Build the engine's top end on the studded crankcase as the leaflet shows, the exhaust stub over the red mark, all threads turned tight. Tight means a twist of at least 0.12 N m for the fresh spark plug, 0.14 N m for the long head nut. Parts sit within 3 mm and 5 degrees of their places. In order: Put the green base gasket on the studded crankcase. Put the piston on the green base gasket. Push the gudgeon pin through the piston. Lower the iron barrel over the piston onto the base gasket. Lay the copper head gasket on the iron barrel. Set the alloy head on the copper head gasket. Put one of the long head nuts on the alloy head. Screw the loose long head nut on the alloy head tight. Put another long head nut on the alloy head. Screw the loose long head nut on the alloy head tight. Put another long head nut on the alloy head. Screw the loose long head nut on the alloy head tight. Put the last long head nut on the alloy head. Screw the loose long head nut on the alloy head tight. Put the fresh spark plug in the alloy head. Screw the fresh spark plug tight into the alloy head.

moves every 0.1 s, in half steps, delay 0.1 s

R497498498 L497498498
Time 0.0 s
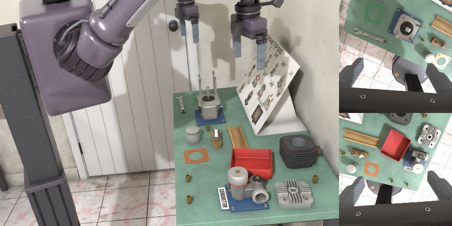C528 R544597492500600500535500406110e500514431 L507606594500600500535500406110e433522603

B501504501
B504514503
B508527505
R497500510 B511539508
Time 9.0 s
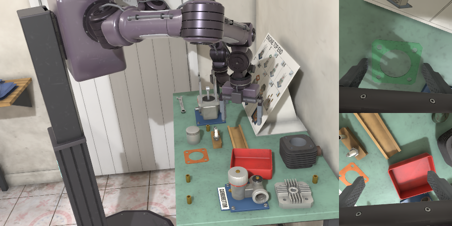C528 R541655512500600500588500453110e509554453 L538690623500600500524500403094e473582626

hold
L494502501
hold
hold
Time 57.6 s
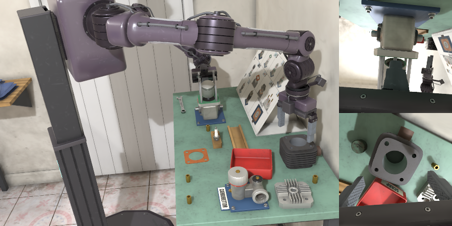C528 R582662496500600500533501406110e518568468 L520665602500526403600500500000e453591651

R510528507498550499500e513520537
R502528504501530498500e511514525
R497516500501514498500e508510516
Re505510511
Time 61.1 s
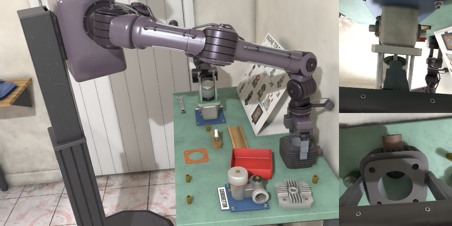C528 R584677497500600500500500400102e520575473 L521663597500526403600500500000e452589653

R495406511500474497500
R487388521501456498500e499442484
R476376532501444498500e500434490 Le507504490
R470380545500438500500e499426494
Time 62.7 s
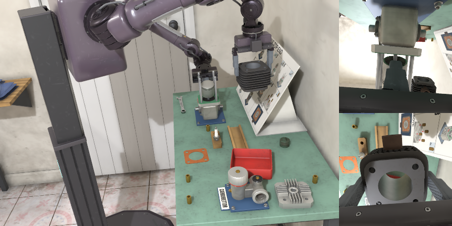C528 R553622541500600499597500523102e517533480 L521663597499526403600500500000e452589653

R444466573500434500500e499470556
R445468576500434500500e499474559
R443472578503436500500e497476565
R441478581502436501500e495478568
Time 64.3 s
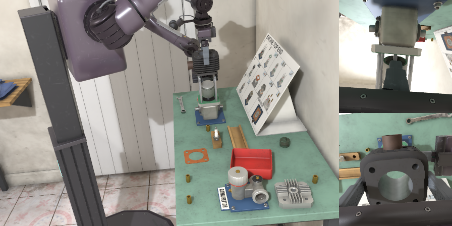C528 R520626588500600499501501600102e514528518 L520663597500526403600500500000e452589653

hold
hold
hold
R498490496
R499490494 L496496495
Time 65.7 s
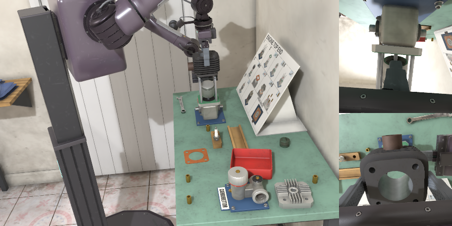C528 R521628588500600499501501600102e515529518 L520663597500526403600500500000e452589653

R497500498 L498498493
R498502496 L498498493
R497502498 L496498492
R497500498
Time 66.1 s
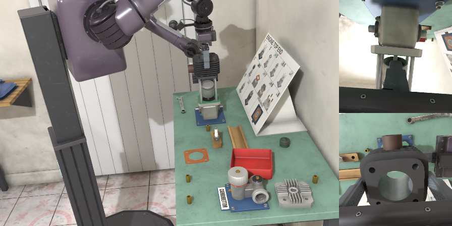C528 R520630588500600499501501600102e515531519 L520664596500526403600500500000e452590653

R497500498
R498500496
R498500496
R498500496
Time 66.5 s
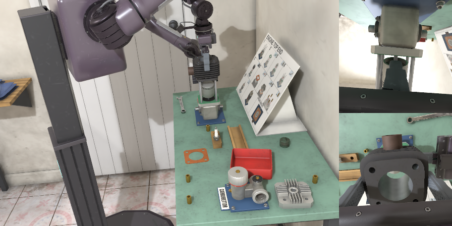C528 R520632588500600499501501600102e516532519 L520664596500526403600500500000e452590653

R497502498
R497502498e500504507
R497500498e500502507
R498500496e500504507
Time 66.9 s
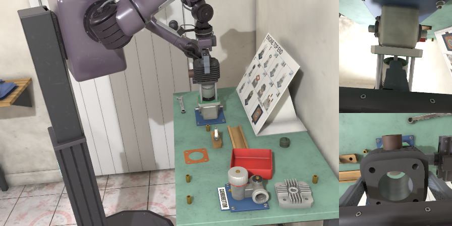C528 R520635588500600499501501600102e516533520 L520664596500526403600500500000e452589653

R498500496e501506506
R497500498e501506506
R497500498e500504507
R495502496e500506507
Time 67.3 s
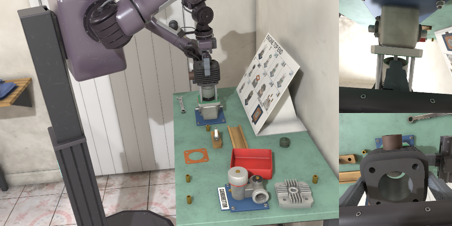C528 R520638588500600499501501600102e516534520 L520664596500526403600500500000e452589653

R498500496e501508506
R498498496e500504503
R498498496e499502504
R497498498e500504507
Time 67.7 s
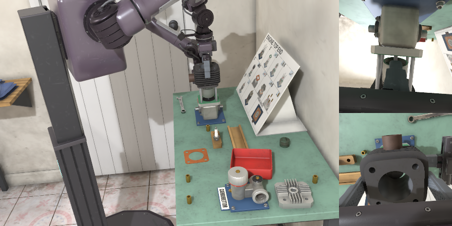C528 R520640588500600499501501600102e517536521 L520664596500526403600500500000e452590653

R497496498e500504507
Re499504504
R497496498
hold
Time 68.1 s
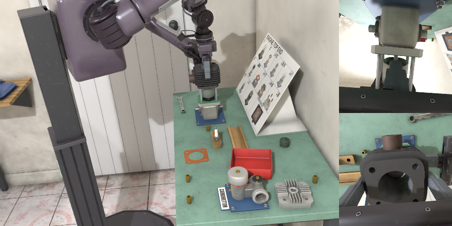C528 R520640588500600499501501600102e517536521 L520664596500526403600500500000e452590653

L498498496
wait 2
L498500493
L498502489
L498502486
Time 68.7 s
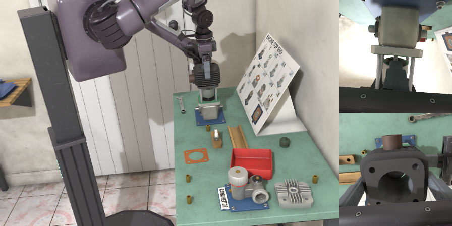C528 R520640588500600499501501600102e517536521 L520664595500526403600500500000e452590652

L497502483
L497502480
L496502478
L498500476
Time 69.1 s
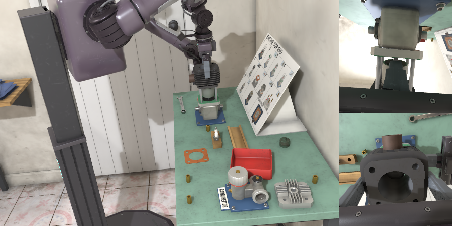C528 R520640588500600498501502600102e517536521 L520665595500526403600500500000e452590652

R497498498504498501500 L498498476
R498496496 L497496480
L497496480
R498496496 L497496483
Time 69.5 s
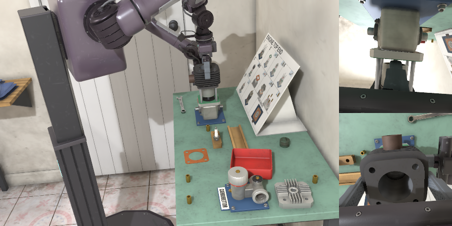C528 R520640588500600500501500600102e517536520 L520665594500526404600500500000e452590652

R498500496 L497496488
R498502496 L496496495
R498502496 L497496500
R498496496500500500500 L497496500
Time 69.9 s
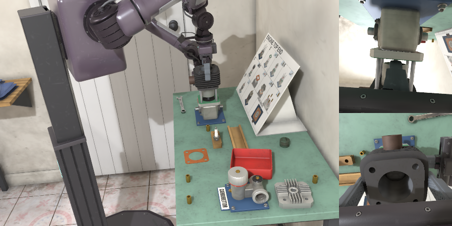C528 R520643588499600500500500600102e517537521 L520665594499526403600500499000e453591652

hold
hold
hold
hold
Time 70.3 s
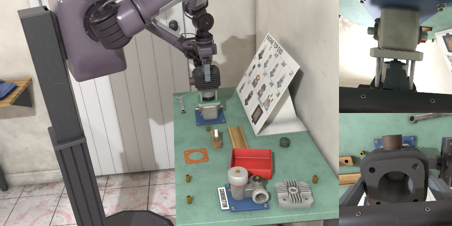C528 R520643588500600500500500600102e517538521 L520665594499526403600500500000e452590652

hold
R498488499
hold
hold
hold
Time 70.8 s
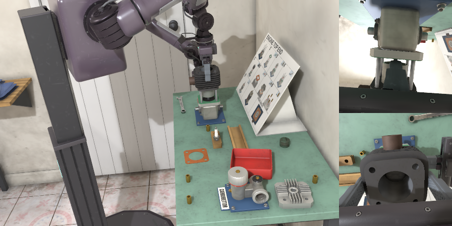C528 R520642588500600500500500600102e517537521 L520665594500526403600500500000e452590652

R497492498 L497498510
R497496498 L497496525
R498500499 L497494535
R498502499 L498494540e511504485
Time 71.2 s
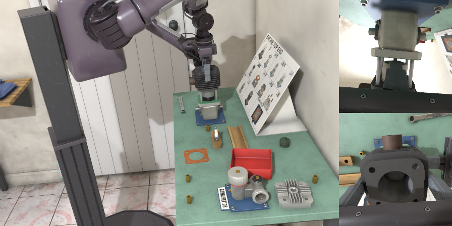C528 R520643588500600500500500600102e517538522 L520665598500526403600500500000e452590652

R497504498 L497488545
R497506498 L497480545
R497512498 L497476545
R497516498 L496474539
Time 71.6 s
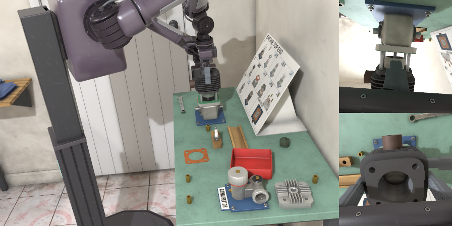C528 R520647588500600500500500600102e518540522 L520662609500526403600500500000e453588653

R497516498e499514514 L496476529
R497514498e498514516 L496478519
R497510498e499512512 L496486509
R497508498e499512512 L496494502
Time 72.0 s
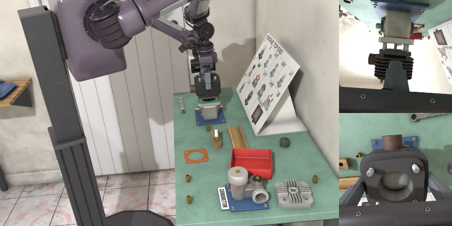C528 R520653588500600499500501600102e518543524 L520658616500526403600500500000e452585655

R498506499e500508507
R498502499e500510507
R498498499e499508509
R497498498e499504504
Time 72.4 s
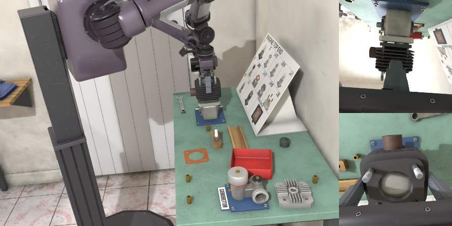C528 R520656588500600499500501600102e518545525 L520658616500526403600500500000e452586655

R497496498e499504504
R497498498e499504504
Re498506506
hold
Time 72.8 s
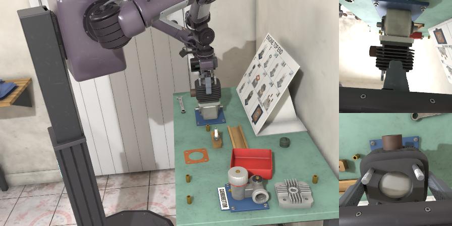C528 R520656588500600500500500600102e518545525 L520658616500526403600500500000e452586654

hold
R498490499
hold
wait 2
R497490498
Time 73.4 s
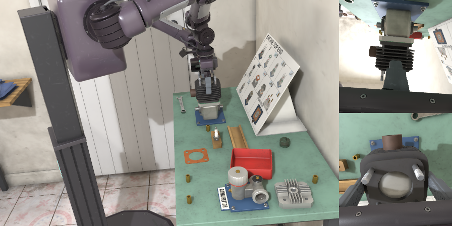C528 R520656588500600500500500600102e518545525 L520658616500526403600500500000e452586655

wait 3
R497498498500500500510
R497502498
R498504499
hold
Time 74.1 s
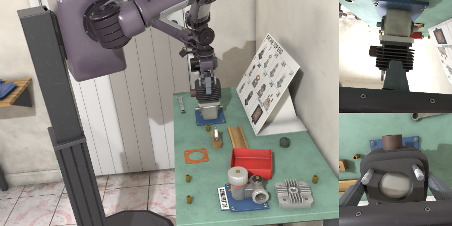C528 R520656588500600500500500600110e518546525 L520657616500526403600500500000e452586654

R498504496
hold
R499494494
R498470496
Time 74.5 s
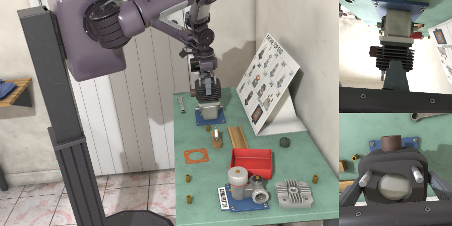C528 R520657588500600499500501600110e518546525 L520658616500526403600500500000e452586654

R498444496
R498426496
R500418497
R500428497
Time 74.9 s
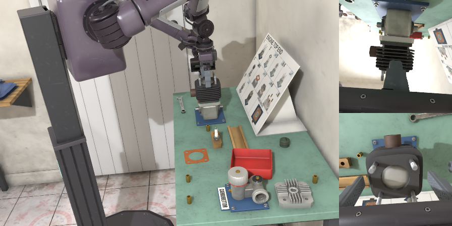C528 R520644588500600500500500600110e517538521 L520658616500526403600500500000e452586654

R500444497501500498500
R497470498
R497490498500500500500
R500500497
